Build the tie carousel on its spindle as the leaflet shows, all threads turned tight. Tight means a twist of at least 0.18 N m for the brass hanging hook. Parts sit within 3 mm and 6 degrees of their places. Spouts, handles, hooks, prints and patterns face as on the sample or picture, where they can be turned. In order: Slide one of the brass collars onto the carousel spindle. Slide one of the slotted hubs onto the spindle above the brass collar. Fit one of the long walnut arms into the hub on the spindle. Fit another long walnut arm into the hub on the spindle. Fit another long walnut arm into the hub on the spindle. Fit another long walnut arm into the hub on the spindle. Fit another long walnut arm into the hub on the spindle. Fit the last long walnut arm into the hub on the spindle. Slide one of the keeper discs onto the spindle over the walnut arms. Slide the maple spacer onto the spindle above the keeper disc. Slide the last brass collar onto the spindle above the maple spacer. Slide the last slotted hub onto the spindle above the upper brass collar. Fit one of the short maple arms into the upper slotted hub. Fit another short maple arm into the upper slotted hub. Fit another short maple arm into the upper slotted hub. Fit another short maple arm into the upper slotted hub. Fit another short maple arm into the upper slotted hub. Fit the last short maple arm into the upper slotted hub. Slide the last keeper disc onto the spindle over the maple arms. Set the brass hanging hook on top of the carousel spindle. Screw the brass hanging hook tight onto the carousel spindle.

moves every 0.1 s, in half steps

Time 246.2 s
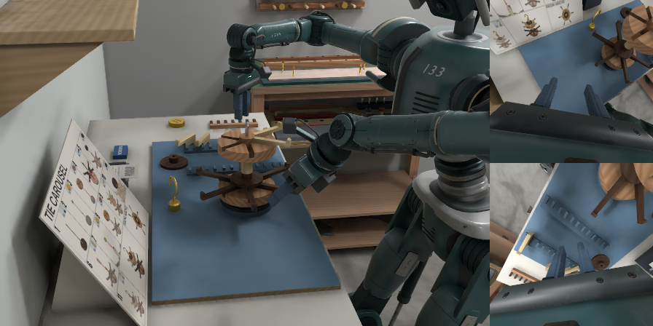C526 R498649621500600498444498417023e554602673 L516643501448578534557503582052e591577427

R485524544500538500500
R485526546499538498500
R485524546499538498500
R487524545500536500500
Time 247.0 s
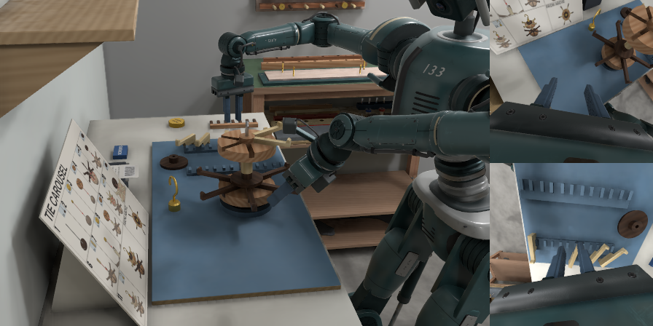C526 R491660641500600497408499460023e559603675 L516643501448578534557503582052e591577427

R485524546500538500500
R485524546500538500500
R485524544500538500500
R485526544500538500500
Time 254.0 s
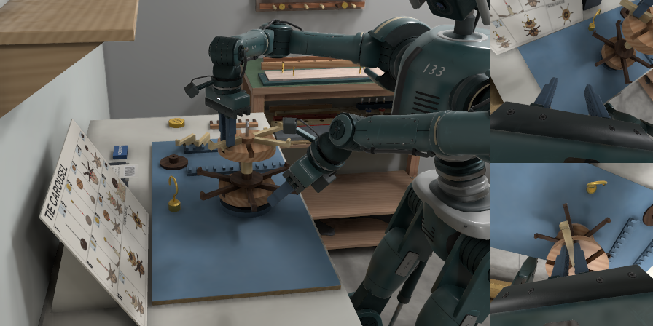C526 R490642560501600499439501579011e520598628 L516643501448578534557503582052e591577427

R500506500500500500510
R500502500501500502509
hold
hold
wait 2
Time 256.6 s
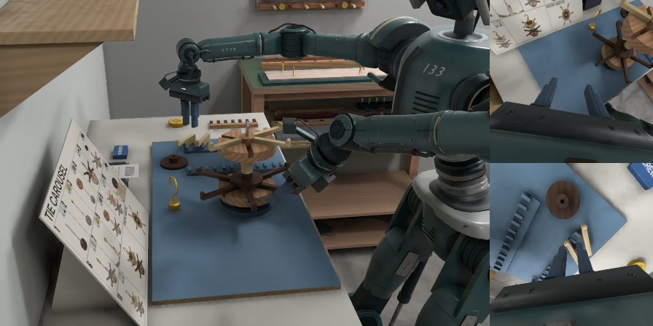C526 R461664642499600498416501555020e535607656 L516643501448578534557503582052e591577427

R479544555500494500500
R489542529501496502500
R496526511
hold
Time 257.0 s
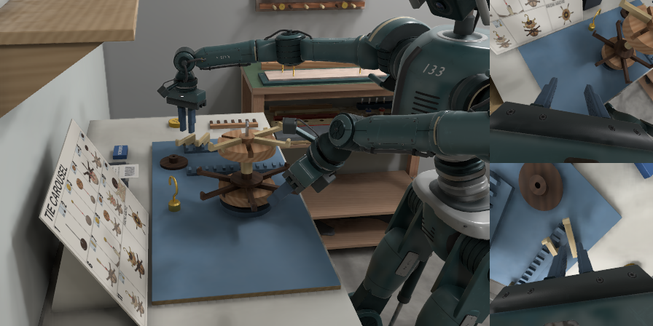C526 R457674653499600497414500551020e533610653 L516643501448578534557503582052e591577427

hold
R499500498500500500500
hold
hold
hold
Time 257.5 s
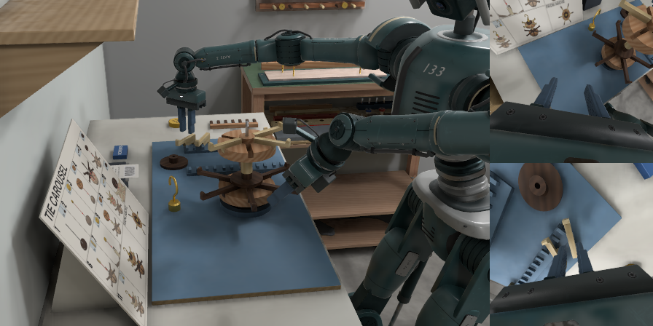C526 R457674652499600497414500551020e533610652 L516643501448578534557503582052e591577427

R498514501
R498528501
R498534501
R499530498
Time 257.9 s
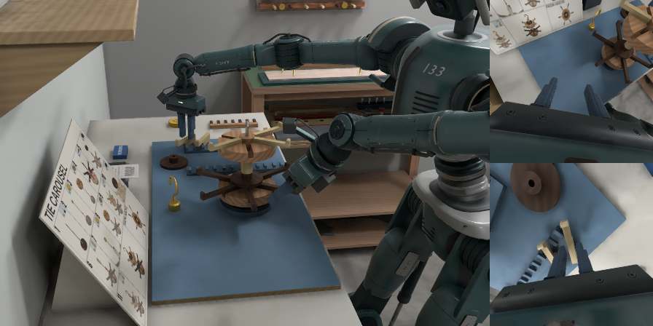C526 R457679653499600497414500551020e532612651 L516643501448578534557503582052e591577427

R500518500
R500506500
hold
R500500500501500502480
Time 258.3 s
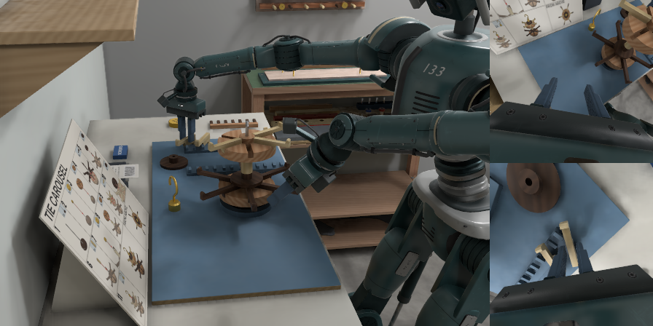C526 R457681652499600497414500551020e532614650 L516643501448578534557503582052e591577427

hold
hold
hold
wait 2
R500478500
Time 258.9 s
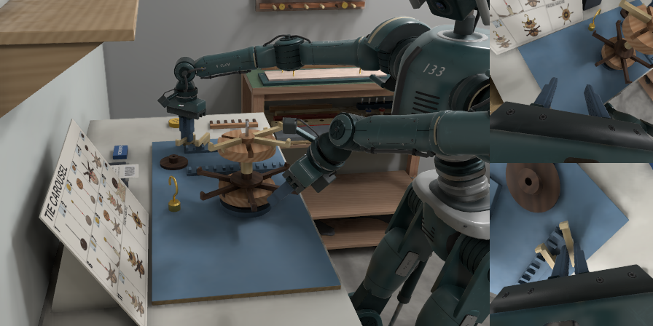C526 R457681653498600498414499551011e532613651 L516643501448578534557503582052e591577427

R501456497500502500500
R503430488500506500500
R510420474499514498500e509460520
R517428455499524498500
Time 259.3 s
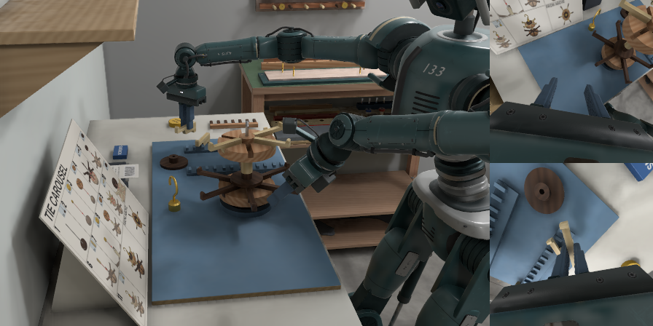C526 R458667650498600498417500555011e534607655 L516643501448578534557503582052e591577427

R523448439499532498500
R526458430500536500500
R526460430500538500500
R526458430499538498500
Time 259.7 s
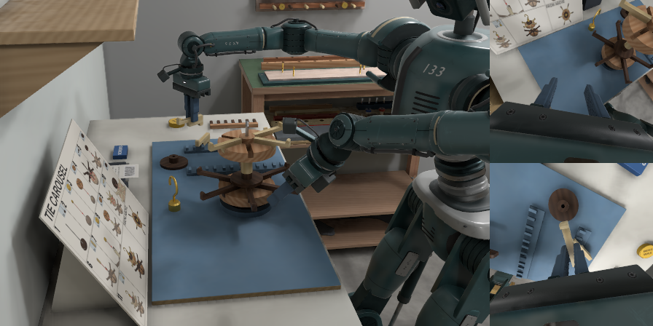C526 R463657636498600498433500574011e537604658 L516643501448578534557503582052e591577427

R526458430499538498500
R524460430500538500500
R526462430500538500500
R526460430499538498500
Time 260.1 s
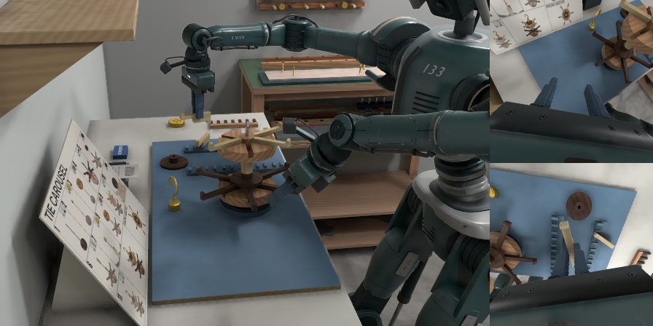C526 R468650623498600499453500588011e536601657 L516643501448578534557503582052e591577427

R526458430499538498500
R526460430499538498500
R526460430500538500500
R526462430500538500500
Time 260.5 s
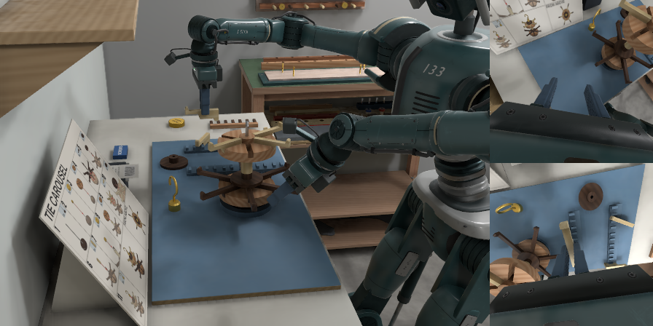C526 R474640606498600499482501598011e533599654 L516643501448578534557503582052e591577427

R526464430499538498500
R526468430499538498500
R527470427500538500500e478480464
R528474424500538500500e480480465
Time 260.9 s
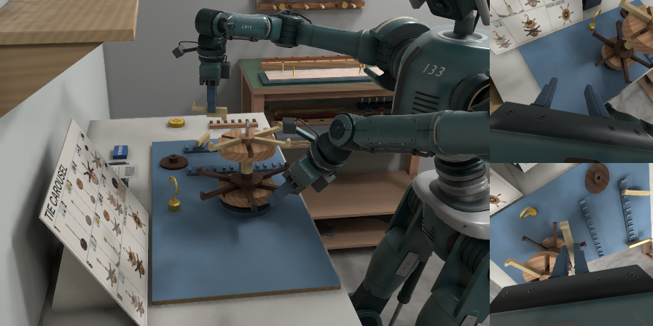C526 R480633591499600499510501599011e528596647 L516643501448578534557503582052e591577427

R527482427499536498500
R526498430499534498500
R523510437500530500500
R517524460500518500500
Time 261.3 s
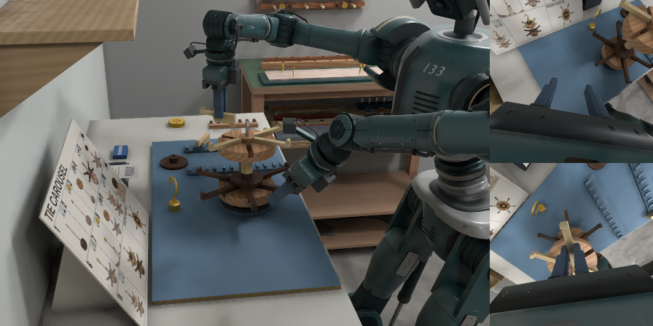C526 R486631576499600500534500594011e524594639 L516643501448578534557503582052e591577427

R510530483500508500500
R503524497
hold
hold
